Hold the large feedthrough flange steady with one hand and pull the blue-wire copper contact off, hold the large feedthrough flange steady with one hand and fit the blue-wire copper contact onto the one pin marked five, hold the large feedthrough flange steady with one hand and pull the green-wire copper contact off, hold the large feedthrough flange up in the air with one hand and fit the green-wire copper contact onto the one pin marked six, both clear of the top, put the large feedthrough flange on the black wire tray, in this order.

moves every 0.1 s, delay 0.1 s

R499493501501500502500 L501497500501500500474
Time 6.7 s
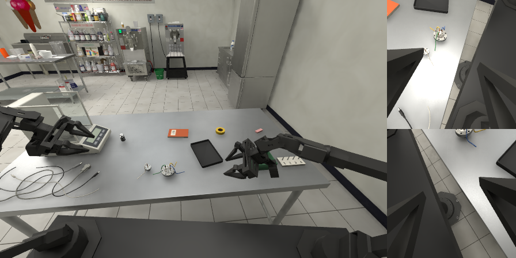C536 R533614345438577514521499598066 L413591350572566520525502403066

R497493502504497501500 L503498502504503501500
R493493504508492500500 L506500505509509503500
R485495509516482498500 L512504512518519507500
R477498515525472496500 L518509519527529510500
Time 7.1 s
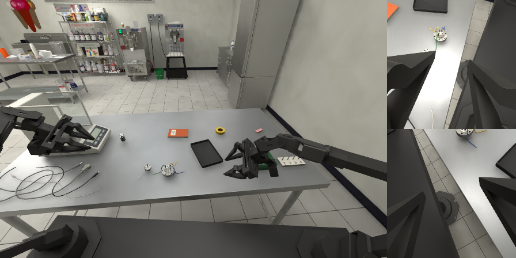C536 R533614345438577514516495599066 L414591350572566519519507402040

R468501520532463494500 L524514525535538513500
R462503524537458492500 L527518528540545515500
R458505526539455491500 L530522529542549516500
R458507528539453491500 L531523529543551516500
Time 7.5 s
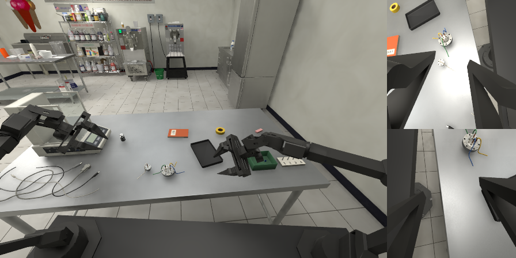C536 R524618351439578515473463589066 L421598357569571513474542413040

R458510528539453491500 L533525529542552515500
R459512529539453491500 L534527528541553514500
R460514529539453490500 L535530528540553513500
R460516528539452490500 L536531528539554512500
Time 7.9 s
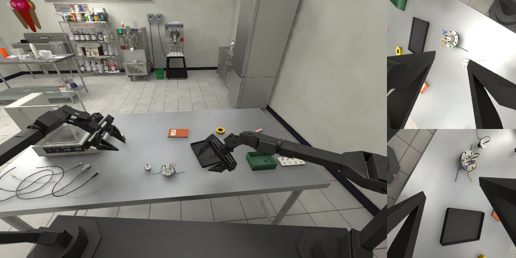C536 R512624359441579515430440539066 L431608366563578507427562470040

R461517527539452490500 L536532527539555511500
R462518526539452490500 L535532527538556511500
R461519525539452490500 L535534524537557510500
R460520524538452489500 L536536521536557509500
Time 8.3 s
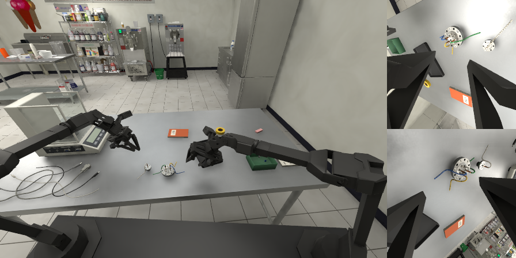C536 R500633367443580517420449469066 L441620373555584503425548545040

R460521523537453489500 L537537518534556508500
R462522522535455489500 L536535517532553508500
R468518518529462491500 L531528516527545506500
R476511514522472494500 L525520514521534504500
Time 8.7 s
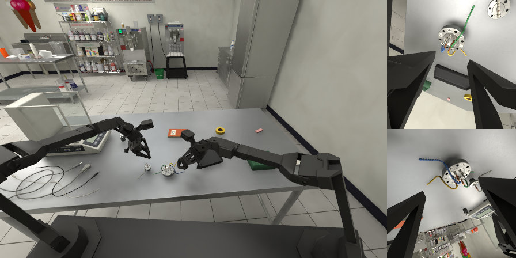C536 R489643374445581519447483417066 L452634378547588501468516594040

R484502510514482497500 L517510511514521502500
L511502509509511501500
hold
R496488502503499502500
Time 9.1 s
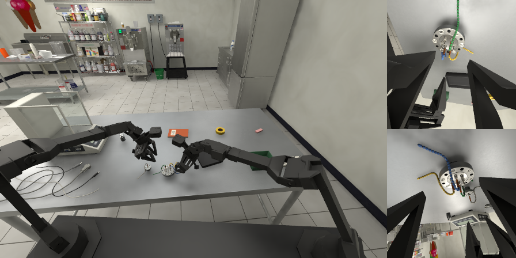C536 R485648376446582519465498406066 L457639380544590502492502600040

R496488502
hold
hold
R492490503502498505500
R487493506503495508500
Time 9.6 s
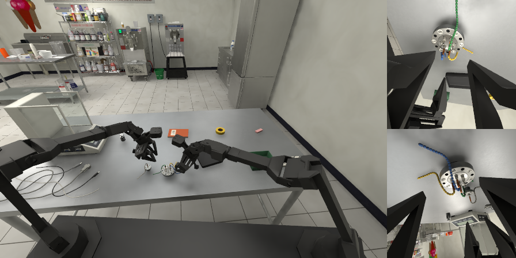C536 R485648377446582519465499406066 L457639380543590502493502600040

R478498508504489514500
R470500511505483520500
R464501513506481523500
R461502512505481523500
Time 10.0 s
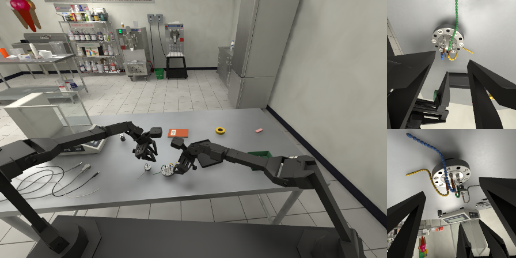C536 R480651377437576514478500403066 L457639380543590502493502600040

R463501507503486519500
R467499502501491514500
R476495498
hold
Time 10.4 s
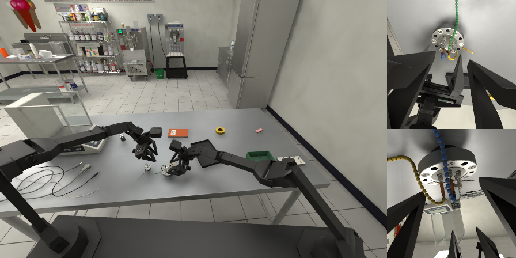C536 R469656380422562504496501400066 L457639380543590502493502600040

hold
R494486500501499503500
hold
R496486501
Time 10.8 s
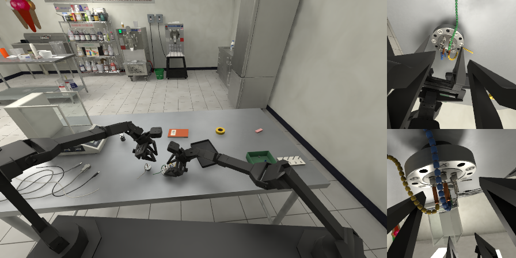C536 R466657379421561502497500400066 L457639380543590502493501600040

hold
R495487502
R492488502502500503500
R488489502502499504500
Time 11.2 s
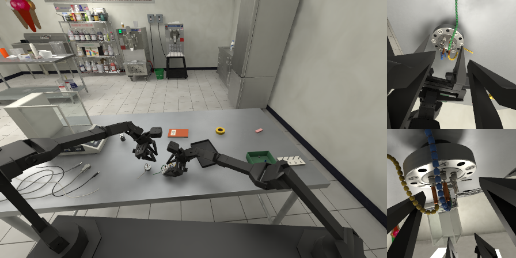C536 R466657379420560502498500400066 L457639380543590502493501600040

R484490502502499505500
R482491502
R482493501
R484494501502499503500
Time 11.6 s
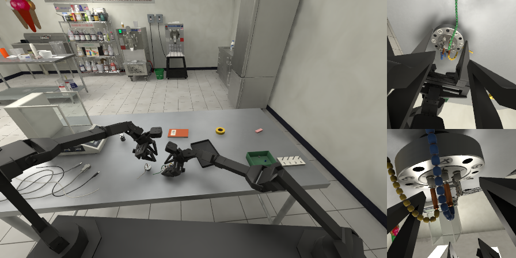C536 R462658380419559502498500400066 L457639380544590502493501600040

R487495500
R490493500 L503493503
hold
hold
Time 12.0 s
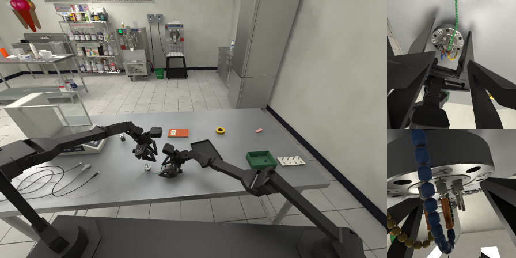C536 R459661380419558501499501400066 L457639380544590502493501600040

hold
hold
R498487503
R499488504
R501484505
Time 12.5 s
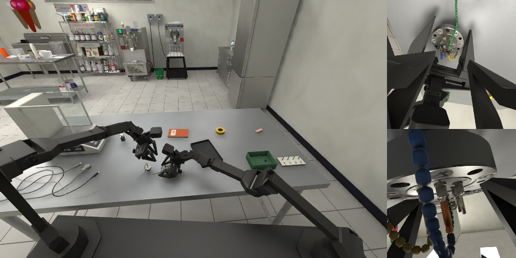C536 R459661380419558501499501400066 L457639380544590502493501600040

R503477506
R505474506
R507472505
R507470504
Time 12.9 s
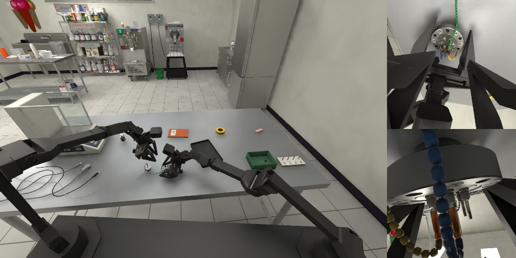C536 R460663380420559501499500400066 L457639380544590502493501600040

R504465504
R501463505
hold
hold
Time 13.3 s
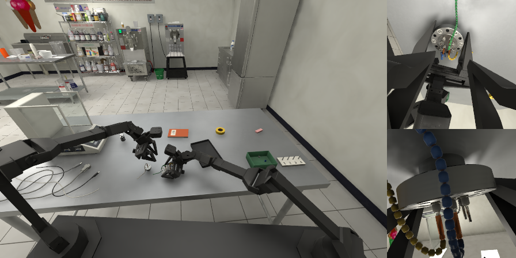C536 R462663380420560500500499400066 L457639380544590502493501600040

hold
R500466505
hold
R500466505
hold
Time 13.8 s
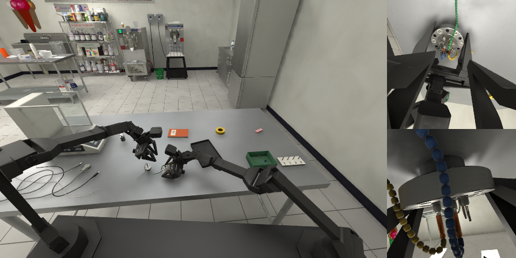C536 R463663380420560500500499400066 L457639380544590502493501600040

hold
hold
R498466505503501505489
hold
hold
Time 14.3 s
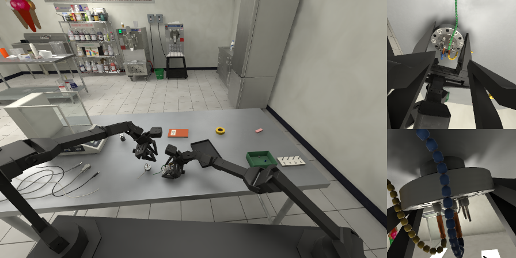C536 R463663380420560500500499400064 L457639380544590502493501600040

hold
R498471504 L505497501502499497469
R497479503502500503500 L509503498501498495500
R497484503502500502500 L517510495501495492500
L526516493501492488500
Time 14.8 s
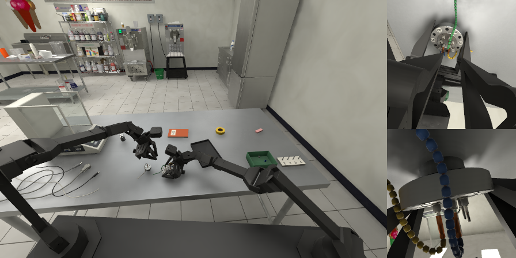C536 R463663380420560500499499400064 L457640381545589503492501600009

R497485502 L533520493502490486500
L535523494502489485500
L530522496502491488500
L521518498501493492500
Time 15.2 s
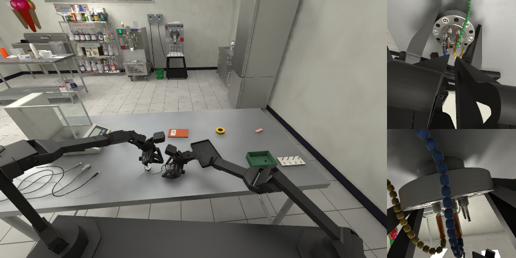C536 R463663380420560500499499400064 L466646378555583509483501599008

L512511500
hold
hold
hold
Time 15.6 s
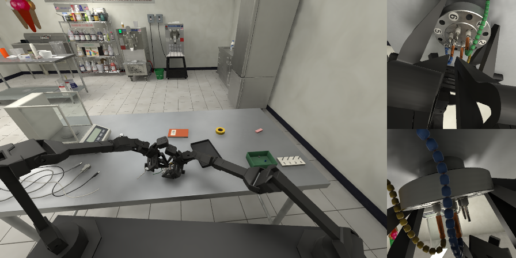C536 R463663380420560500499499400064 L471651378560579512477502597008

hold
L504497501
L507497503
L509497503
L510497505
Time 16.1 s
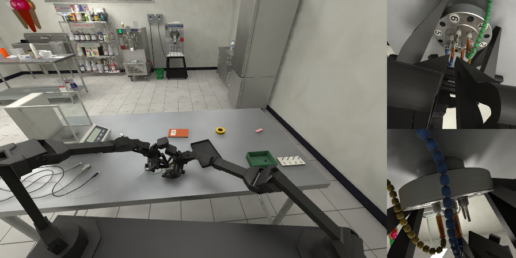C536 R463663380420560500499499400064 L471652378559580512477503597008

L510497505
L509498505
hold
hold
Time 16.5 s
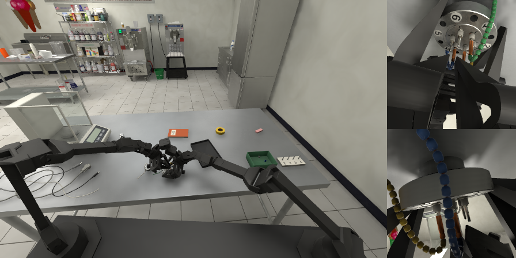C536 R463663380420560500499499400064 L473654378559580511477503597008

L505494504
hold
hold
L505494504
L506495505
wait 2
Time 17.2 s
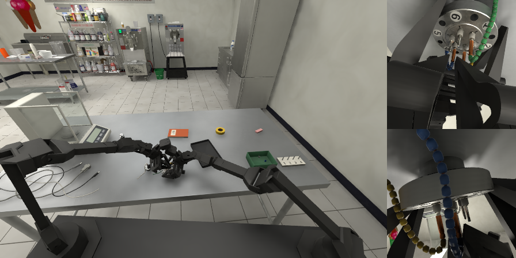C536 R463663380420560500499499400064 L473654378559580512477503597008

hold
hold
L505494504502500498492
hold
hold
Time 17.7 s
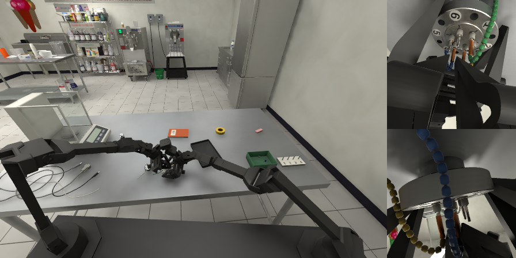C536 R463663380420560500499499400064 L474654378559580512477503597003

hold
L503493503
L502492502
L502491502
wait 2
R497485502 L503483503503500497500
L504476504504500496500
R497485502501500502500 L504472504
L504469505505500495500
R498486503 L505468505
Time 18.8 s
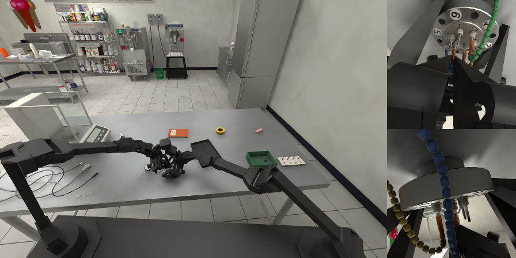C536 R463663380420560500499499400064 L474654378560579511477503597003

L505469505504500496500
hold
L503480503502500498500
hold
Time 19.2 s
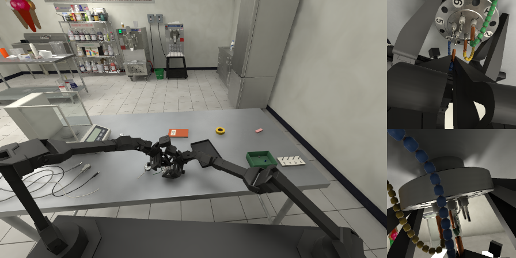C536 R463663380421561500499499400064 L474650379561579512477503597003

L503483504503500498500
L503482504
hold
hold
